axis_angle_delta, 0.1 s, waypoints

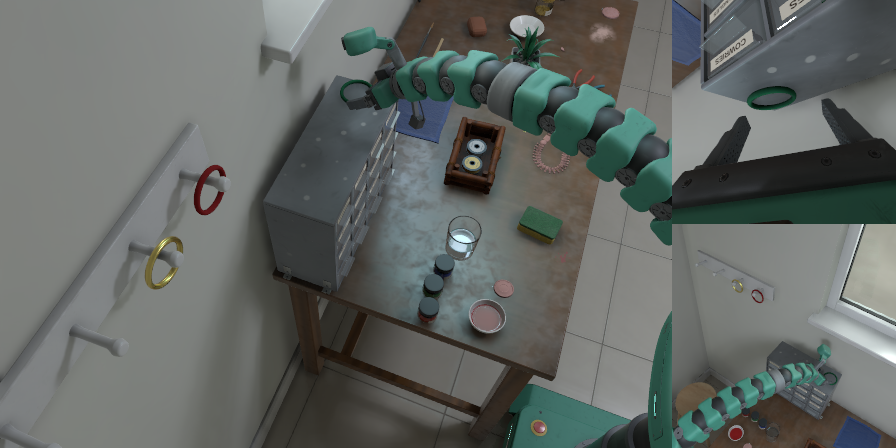R 860 -337 1112, 69 -26 -68, 36 93 1, 92. Camera 534 576 2069, 23 -50 -84, -92 -38 -2

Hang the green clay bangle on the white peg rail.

position: 0.8 -1.7 -1.2; rotation: -0.52 -0.29 -0.80 1.3
